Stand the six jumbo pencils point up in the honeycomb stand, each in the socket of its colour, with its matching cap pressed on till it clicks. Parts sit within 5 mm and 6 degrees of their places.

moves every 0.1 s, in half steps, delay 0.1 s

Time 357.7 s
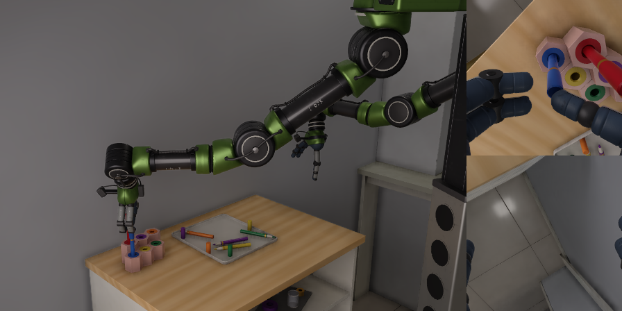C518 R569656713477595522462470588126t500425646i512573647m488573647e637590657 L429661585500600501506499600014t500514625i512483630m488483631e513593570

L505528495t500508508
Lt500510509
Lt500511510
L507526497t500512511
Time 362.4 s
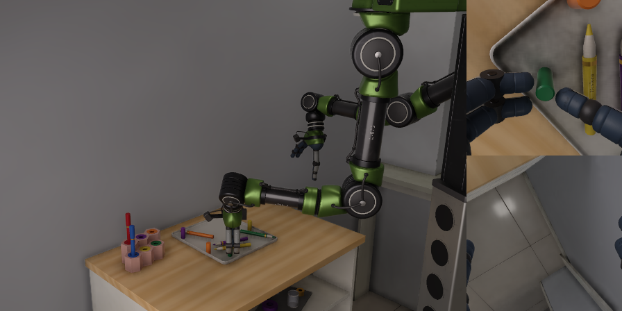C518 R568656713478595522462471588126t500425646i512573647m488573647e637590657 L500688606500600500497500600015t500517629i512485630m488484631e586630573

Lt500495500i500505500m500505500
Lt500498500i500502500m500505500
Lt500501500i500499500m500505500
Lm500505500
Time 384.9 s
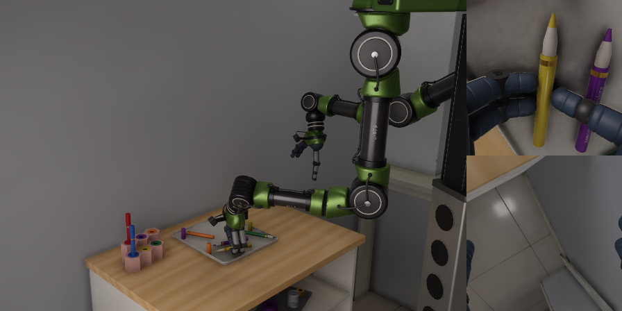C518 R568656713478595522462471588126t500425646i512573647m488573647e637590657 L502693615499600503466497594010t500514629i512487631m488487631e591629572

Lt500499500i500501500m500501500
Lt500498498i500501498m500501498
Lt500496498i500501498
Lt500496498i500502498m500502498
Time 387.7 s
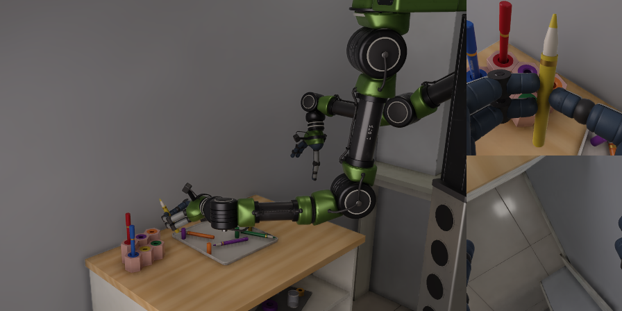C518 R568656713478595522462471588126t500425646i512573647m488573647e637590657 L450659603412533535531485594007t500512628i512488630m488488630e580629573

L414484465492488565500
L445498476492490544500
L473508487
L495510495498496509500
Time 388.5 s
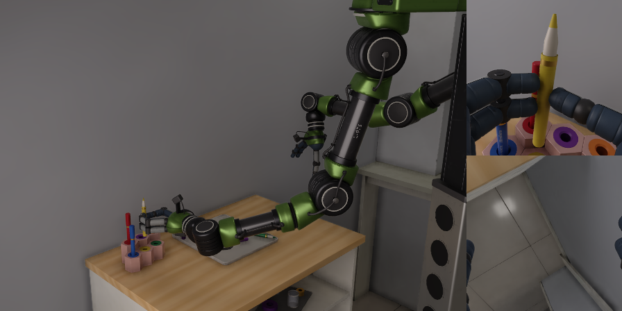C518 R568656713478595522462471588126t500425646i512573647m488573647e637591657 L435657598404500527527500596007t500512628i512488630m488488630e565627571

L502510498502500502500
L502524498504500501500
L502542498504500501500
L502552500
L502546500
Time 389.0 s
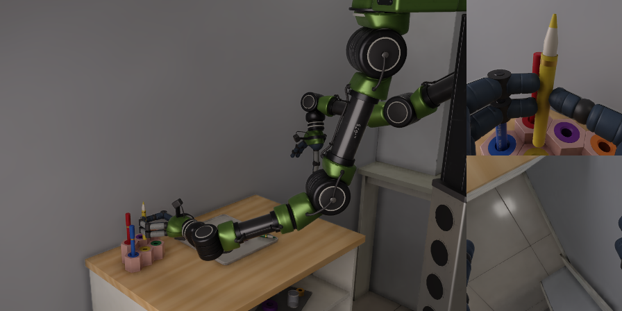C518 R568656713478595522462471588126t500425646i512573647m488573647e637591657 L435661598404499527527499596007t500512628i512488630m488488630e563626571

L502532500
L502522500
L502518498
L504522499
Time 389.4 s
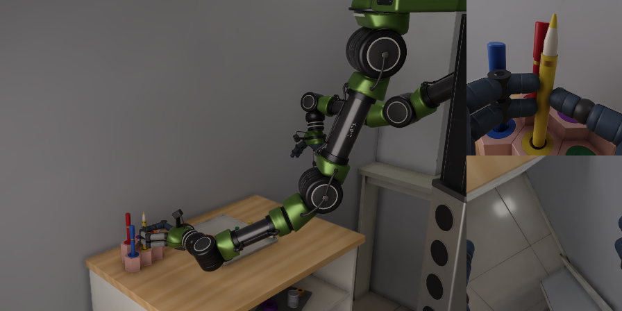C518 R568656713478595522462471588126t500425646i512573647m488573647e637591657 L435668598404499527527499596007t500512628i512488630m488488630e558625571

L504526497
L502528500
L502526498
L502522500
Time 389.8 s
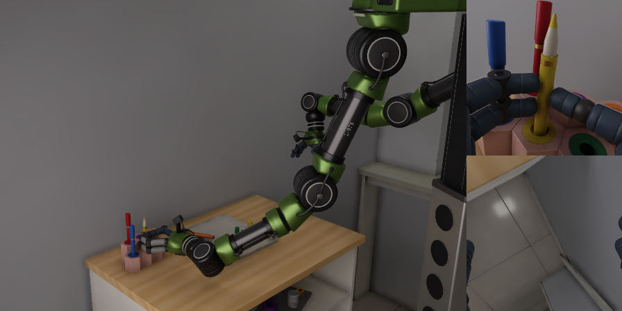C518 R568656713478595522462471588126t500425646i512573647m488573647e637591657 L435673598404499527527499596007t500512628i512488630m488488630e554623571

L502514500
L504506499
hold
hold
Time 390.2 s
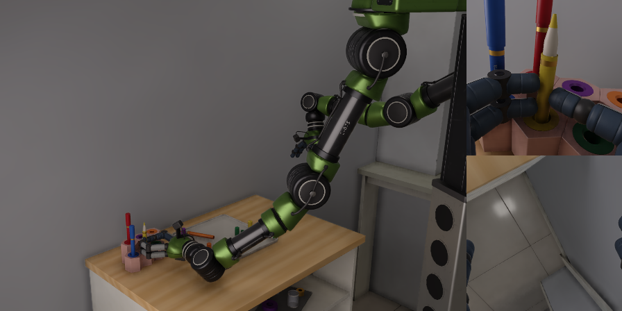C518 R568656713478595522462471588126t500425646i512573647m488573647e637591657 L435677598404499527527499596007t500512628i512488630m488488630e550622570

hold
Li500502500m500502500
Lt500499500i500501500m500501500
Lt500501500i500499500m500499500
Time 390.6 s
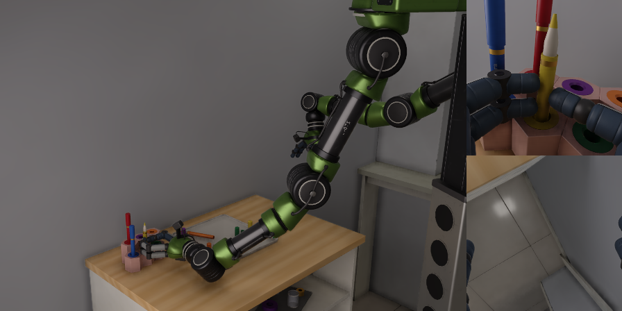C518 R568656713478595522462471588126t500425646i512573647m488573647e637591657 L435677598404499527527499596007t500512628i512488630m488488630e550622570

Lt500503500i500498499m500498499
Lt500504500i500496500m500496500
Li500496500m500496500
Lt500503500
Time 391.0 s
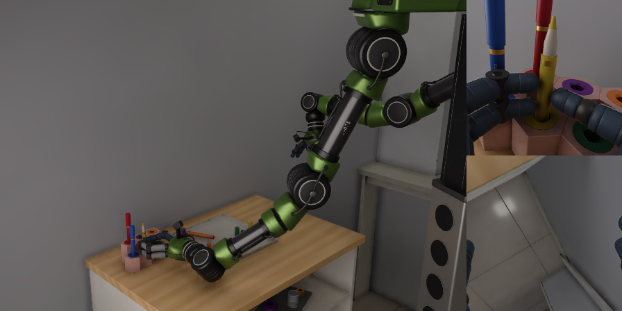C518 R568656713478595522462471588126t500425646i512573647m488573647e637591657 L435677598404499527527499596011t500515628i512487630m488486630e550622570

Li500498500
Lt500502500m500499500
Lt500501501i500499500
hold
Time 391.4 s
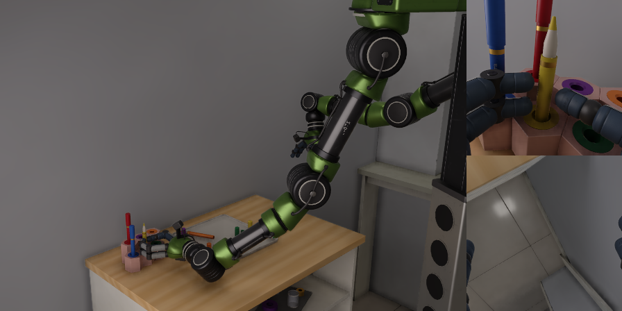C518 R568656713478595522462471588126t500425646i512573647m488573647e637591657 L435677598404499527527499596017t500518629i512483630m488483630e550622570

hold
hold
hold
hold
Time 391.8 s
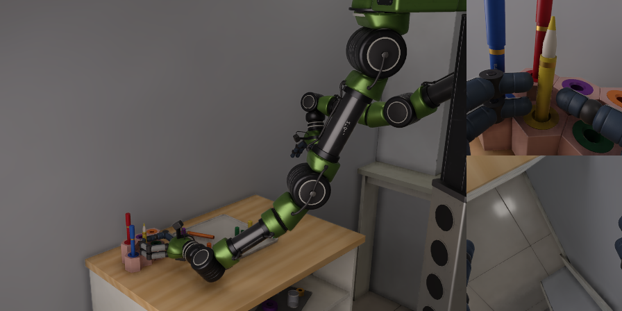C518 R568656713478595522462471588126t500425646i512573647m488573647e637591657 L435677598404499527527499596018t500518629i512483630m488483630e550622570

hold
hold
L513490495
L527482493502502500500
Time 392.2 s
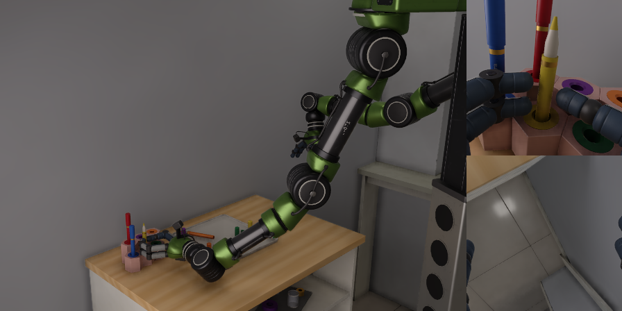C518 R568656713478595522462471588126t500425646i512573647m488573647e637591657 L435677598404499527527499596018t500518629i512483630m488483630e550622570

L551468499502506491500
L571456509505512481500
L584452525505516464500
L589456538505518450500
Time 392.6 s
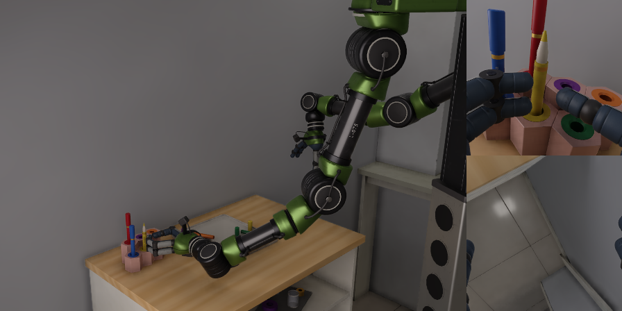C518 R568656713478595522462471588126t500425646i512573647m488573647e637591657 L442673598405503530530496595018t500518629i512483630m488483630e564626571

L589466548500516437500
L587478551497512429500
L589488548494506426500
L590494544492498424500
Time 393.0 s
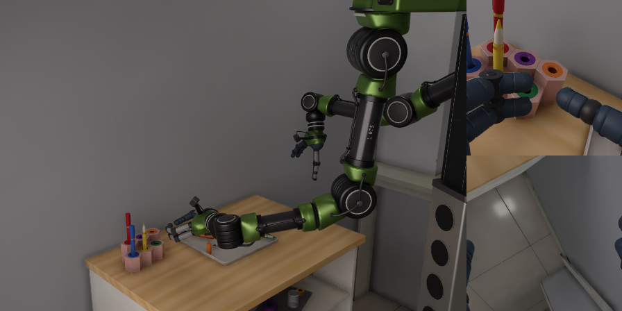C518 R568656713478595522462471588126t500425646i512573647m488573647e637590658 L457667606415535539536484592018t500518629i512483630m488483630e582629573

L591498540489490423500
L591500538487482421500
L590504536485474421500
L590508536483466422500
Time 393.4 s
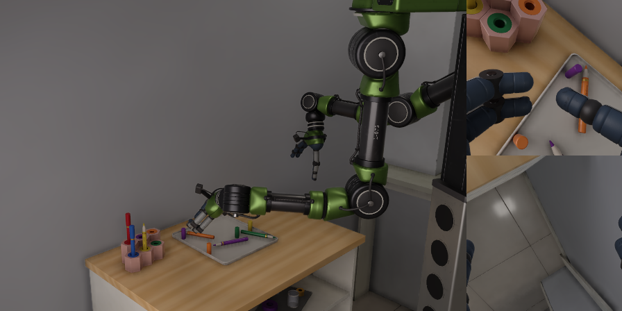C518 R568656713478595522462471588126t500425646i512573647m488573647e637590657 L473668614439572533522476595018t500518629i512483630m488483630e590629573

L590512536482458424500
L586516537482452426500
L583524539481448432500
L574532537483448440500
